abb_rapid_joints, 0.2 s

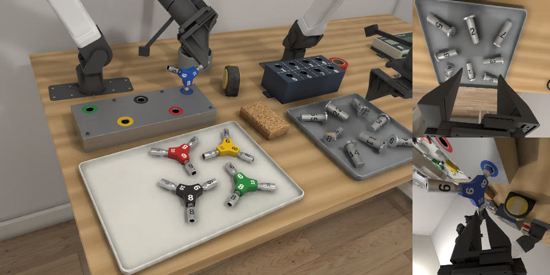R joints 92 -26 144 21 135 -9, 175 -55 107, 69 49 -54, -71 30 -63, 13. L joints 1 25 77 78 90 -1, 397 296 110, 0 0 -100, 3 100 0, 75. Camera 853 -373 500, -68 36 -64, 38 92 11
T_ROB_R: MoveAbsJ [92.4,-25.8,144.3,20.7,134.9,-9.5], vmax, fine, tool0;
T_ROB_R: g_MoveTo 13.0;
T_ROB_L: MoveAbsJ [0.7,24.5,77.3,78.4,89.8,-1.0], vmax, fine, tool0;
T_ROB_L: g_MoveTo 75.0;

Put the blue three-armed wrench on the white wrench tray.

T_ROB_R: MoveAbsJ [92.3,-26.6,141.2,24.7,134.8,-9.5], vmax, fine, tool0;
T_ROB_R: g_MoveTo 3.0;
